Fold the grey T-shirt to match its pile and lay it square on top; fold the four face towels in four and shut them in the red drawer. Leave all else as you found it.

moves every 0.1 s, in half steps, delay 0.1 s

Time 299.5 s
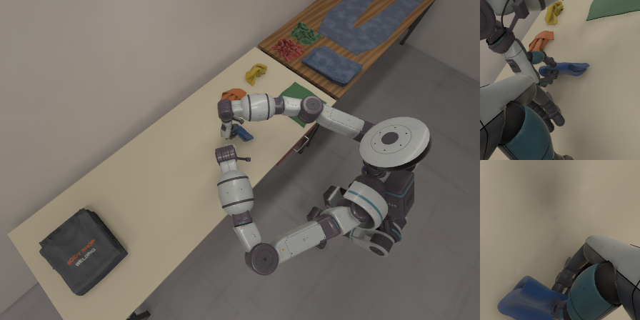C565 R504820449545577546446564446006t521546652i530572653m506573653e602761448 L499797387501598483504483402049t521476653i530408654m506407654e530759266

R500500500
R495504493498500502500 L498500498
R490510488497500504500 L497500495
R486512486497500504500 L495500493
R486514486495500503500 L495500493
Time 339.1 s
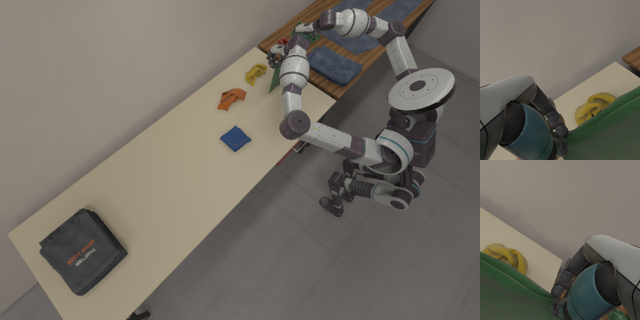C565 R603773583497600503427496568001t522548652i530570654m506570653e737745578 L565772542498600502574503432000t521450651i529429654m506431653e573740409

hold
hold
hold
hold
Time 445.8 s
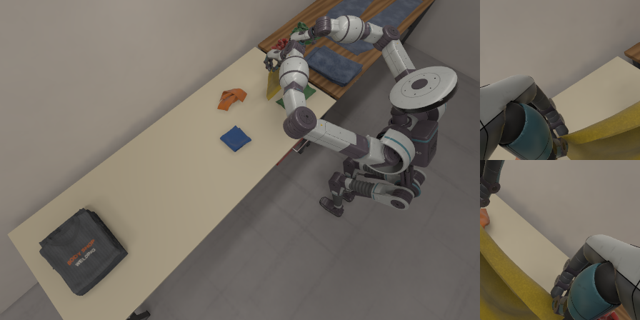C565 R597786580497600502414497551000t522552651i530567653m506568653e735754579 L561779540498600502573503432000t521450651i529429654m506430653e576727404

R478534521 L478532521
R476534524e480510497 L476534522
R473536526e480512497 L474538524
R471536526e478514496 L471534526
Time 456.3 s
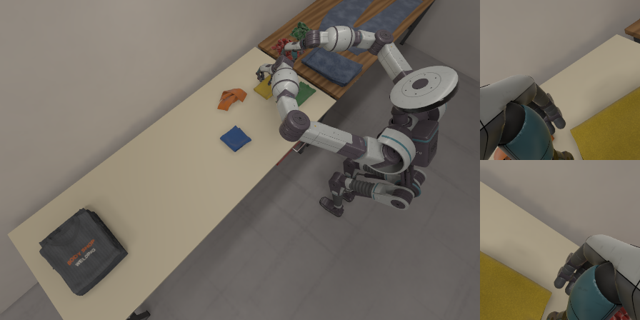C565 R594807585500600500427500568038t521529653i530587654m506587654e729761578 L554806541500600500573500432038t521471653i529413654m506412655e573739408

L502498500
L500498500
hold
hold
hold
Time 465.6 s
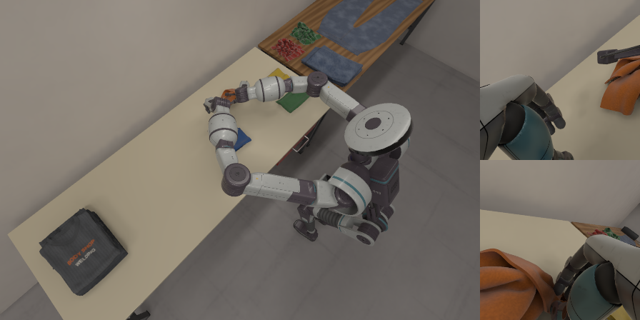C565 R518839537505597523522477595009t522545651i530573653m506577653e624777506 L470813479497600503560504420038t521471653i529413654m506412655e504747344

Rm500499500
Rt500504499i500497499m500499500
Rt500504499m500498500
Rt500504499
R500508500
R500502500i500496500
R500494500t500504499
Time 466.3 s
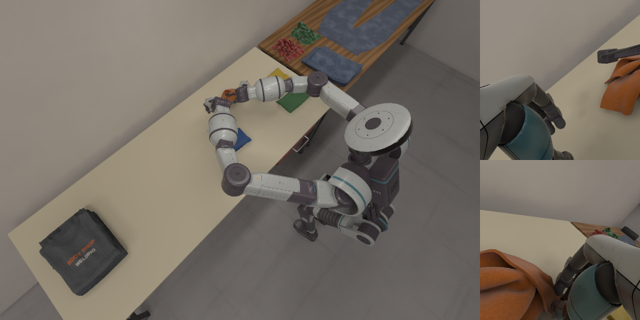C565 R518839537505597522522477595006t522547651i530572653m506573653e624777506 L470813479497600503560504420038t521471653i529413654m506412655e504747344

R500488502m500499500e502486502
R500486500t500505499i500496499
R500482500i500496499m500498500
R500482500i500496499
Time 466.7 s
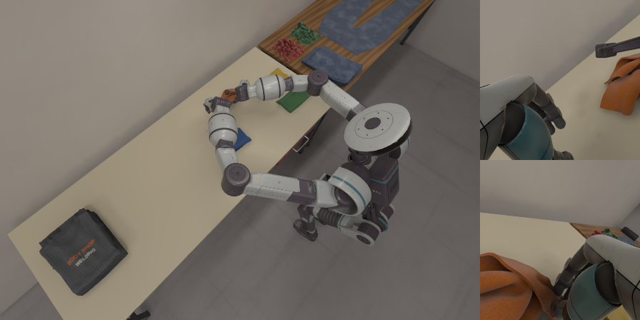C565 R518836537505597522522477595003t522548651i530571654m506573653e624775506 L470813480498600502560503420038t521471653i529413654m506412655e504747344

R500480500t500505499i500495499
R500482500m500499500
R500480500i500495498m500499500
R500482500t500506498i500494498m500498500
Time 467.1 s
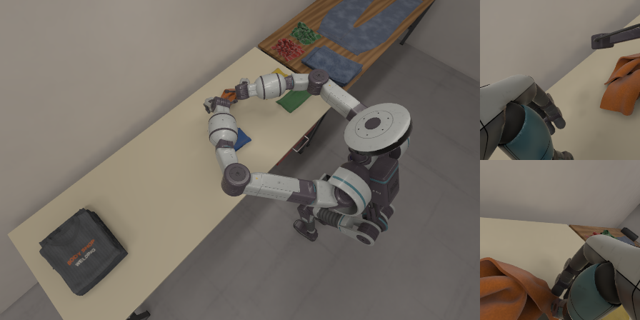C565 R518832537505597522522478595002t522548651i530571654m506571653e624773507 L470813479498600502560503420038t521471653i529413654m506412655e504747344

R500488500
hold
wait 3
R502500500
R504500501
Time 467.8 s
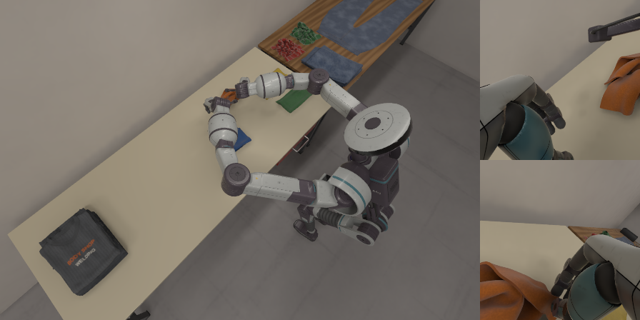C565 R518830537505597522522478595001t522549651i530570654m506570653e624772507 L470813480498600502560503420038t521471653i529413654m506412655e504747344

hold
hold
hold
R498480512498488500500 L504504513
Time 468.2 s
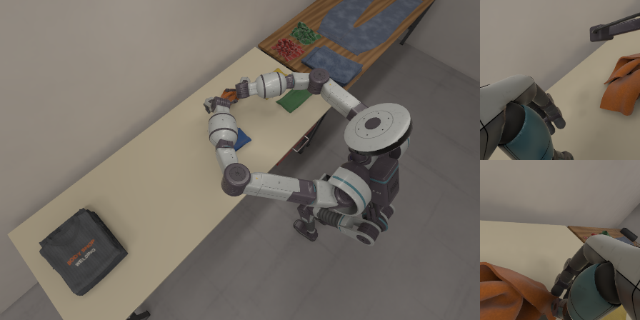C565 R519830537505597522522478595001t522549651i530570654m506570653e625772507 L470813480498600502560503420038t521471653i529413654m506412655e504747344

R498458524494478501500e535470524 L508506528500498500500
R500444535491472503500e544462530 L510508538500496500500
R500448536491470503500e544468528 L511506540500494500500
R496456538492466501500e544476528 L511508540500494500500
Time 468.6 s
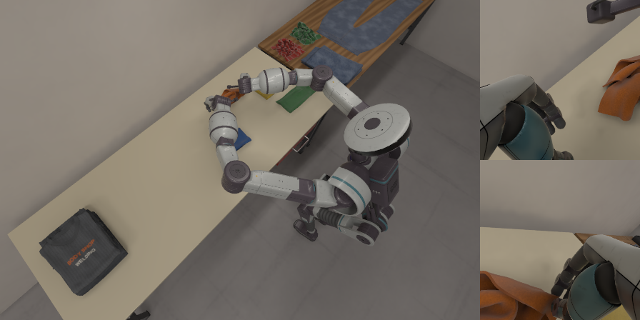C565 R518824541503598519510481598001t522549651i530570654m506569653e629768511 L471814484498600502562503421038t521471653i529413654m506412655e505748348

R496468538492466501500e544484526 L510510540500494500500e507502542
R494482537494464501500e543492523 L508512540e508500540
R490488537495464503500e539494519 L509504542502498502500
R494500536496464501500 L512512537
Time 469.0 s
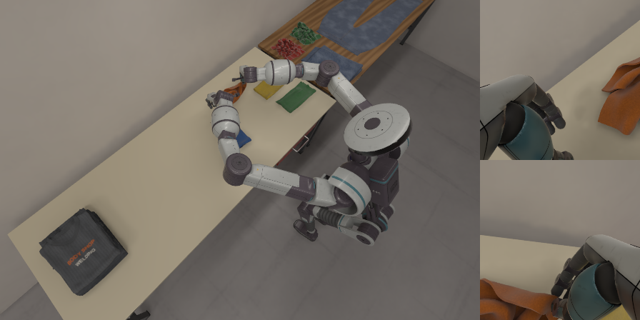C565 R517817548499599514487486598001t522549651i530570654m506569653e637764515 L473815492498600502564503424038t521471653i529413654m506412655e506747357

R490502535496464501500 L510510538500498500500
R490504535496464499500 L508512536500498500500
R488502535496464499500 L510510538502498500500
R490502535496464501500 L510510536502498500500
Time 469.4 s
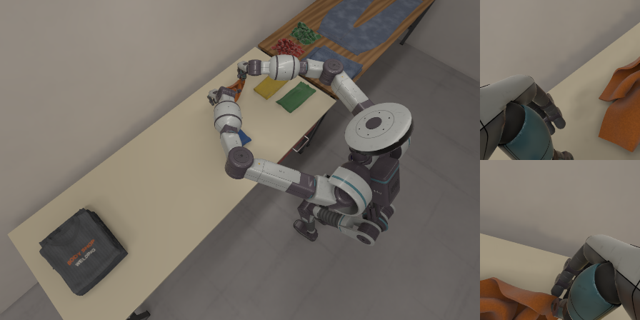C565 R515817555497599511462489592001t522549651i530570654m506569653e643765518 L475818500498600502565503424038t521471653i529413654m506412655e508749365

R488502533496464501500 L509510534500498500500
R488504533496464501500e509506506 L509510534500498502500
R485506530496466501500e504504503 L509510532500498502500
R490504521498478502500 L505508519e507502519
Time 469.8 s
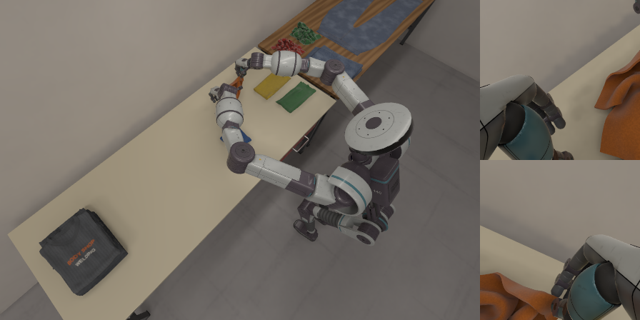C565 R512817561496600507440492580000t522549651i530570654m506569653e645766519 L477820507498600503566503425038t521471653i529413654m506412655e510751372

Le504492511
hold
R500494498
hold
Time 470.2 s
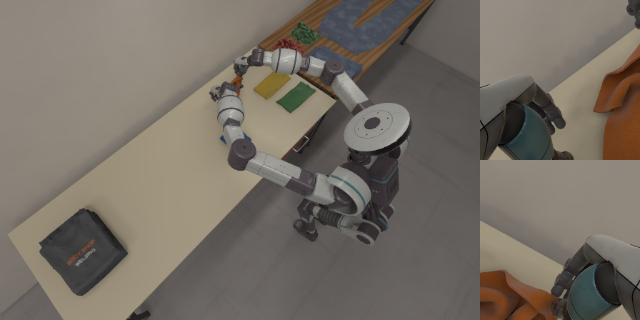C565 R511818564495600505433493574000t522549651i530570654m506569653e645766519 L477820510497600502567504426038t521471653i529413654m506412655e511750375

hold
R500504502 L500502502
L500500502
hold
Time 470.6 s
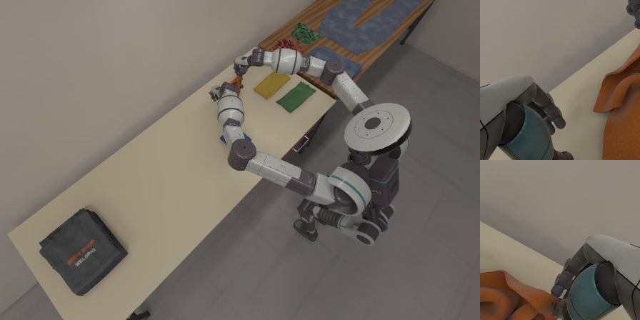C565 R511818564495600505433493574000t522549651i530570654m506569653e646767519 L478821510497600502567503426038t521471653i529413654m506412655e511750375

R500500500
hold
hold
R505508505500488500500 L504504515500492500500
R511514510500476500500 L505508529500484500500
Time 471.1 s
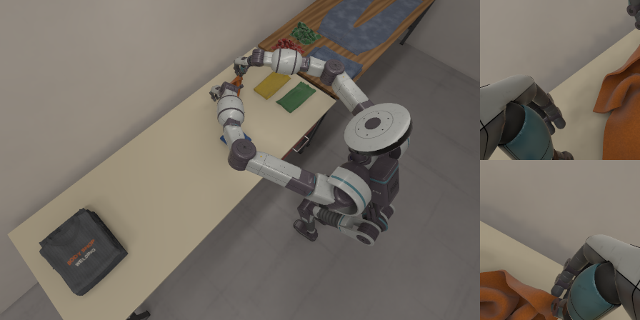C565 R511818564495600505433493574000t522549651i530570654m506569653e646767519 L478821510497600502567504426038t521471653i529413654m506412655e511750375

R514520514500470500500 L510512538500482500500
R513520516500470500500 L508512538500482500500
R510518512500470500500 L508512538500482502500
R511516510500470502500 L506512536500480502500m500501500
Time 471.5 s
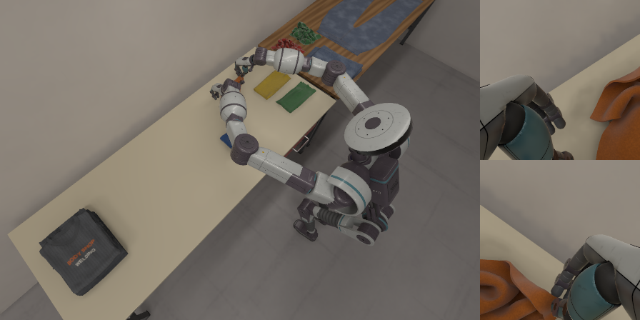C565 R513822566495600504420493560000t522549651i530570654m506569653e649770521 L479823517498600502575503434038t521471653i529413654m506412655e515752384

R512518512500470502500 L508512536500480502500
R514518514500470500500 L508512536500480500500
R512520512500470500500e504514501 L508510538500482502500
R512518512498470500500 L506510537500482502500t500499500i500501500
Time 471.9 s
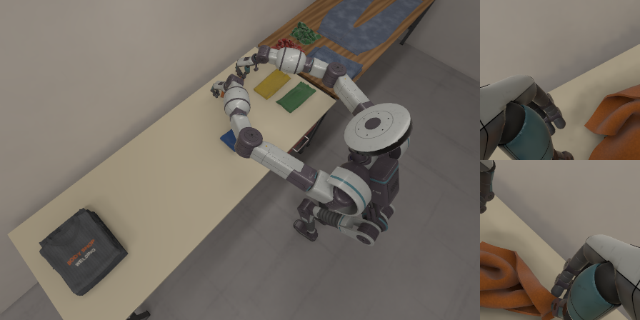C565 R516825569494600504409493542000t522549651i530570654m506569653e652774522 L480825524498600502583503445037t521471653i529413654m506413655e520754395

R512518512498470502500 L508512538500482502500
R511518510500470502500 L509512534502482500500e536508553
R507514507500482500500 L505508521e523500532
L501500508500496502500e510498512
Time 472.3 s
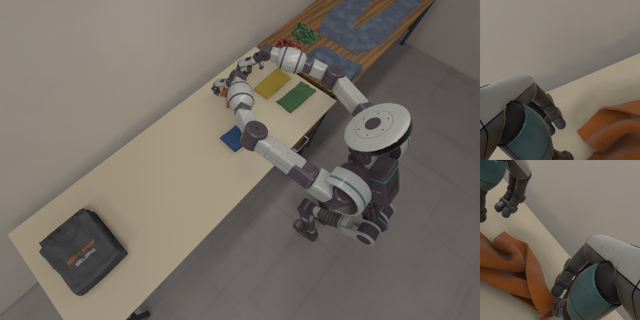C565 R518829571493600502403493522000t522549651i530570654m506569653e651778521 L482828531498600501590503456036t521470653i529414654m506413655e527756406

hold
R500500498500500500500
hold
hold
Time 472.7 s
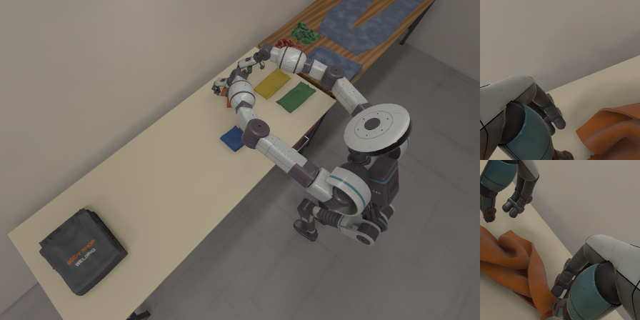C565 R518829571493600501402493519000t522549651i530570654m506569653e651779521 L482828532497600501591503458036t521470653i529414654m506413655e529756407

hold
hold
R500498498
L498498498
